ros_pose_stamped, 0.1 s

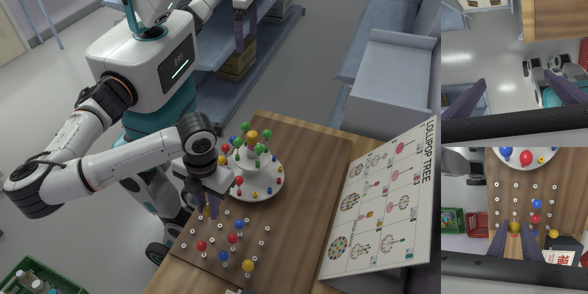R 389 -345 173, -1 0 -100, 99 -15 -1, 26. L 250 299 259, 0 0 -100, 0 -100 0, 128. Base. Camera 612 -690 823, -31 61 -73, 92 40 -6
right_pose: {position: {x: 0.3895, y: -0.3449, z: 0.1725}, orientation: {x: -0.759, y: -0.651, z: 0.002, w: 0.003}}
right_gripper: {position: 0.0264}
left_pose: {position: {x: 0.2501, y: 0.2994, z: 0.2588}, orientation: {x: -1.000, y: 0.000, z: 0.000, w: 0.000}}
left_gripper: {position: 0.1280}
base: {forward: 0.0000, left: 0.0000, turn_left: 0.000}

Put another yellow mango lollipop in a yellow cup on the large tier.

right_pose: {position: {x: 0.4205, y: -0.3071, z: 0.1835}, orientation: {x: -0.792, y: -0.610, z: -0.003, w: 0.003}}
right_gripper: {position: 0.0204}
left_pose: {position: {x: 0.2501, y: 0.2995, z: 0.2588}, orientation: {x: -1.000, y: 0.000, z: 0.000, w: 0.000}}
base: {forward: -0.0002, left: 0.0000, turn_left: 0.000}
